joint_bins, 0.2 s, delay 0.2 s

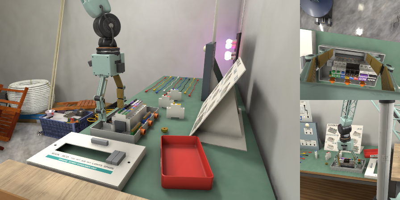R joints -49 48 107 -1 25 49, 529 564 903, 0 0 -100, -1 100 0, 141. Torso joints 223. Base. Camera 937 -92 1202, -32 89 -31, 94 34 0

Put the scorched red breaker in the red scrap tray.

128 121 128 128 135 128 204 128 128 128 128
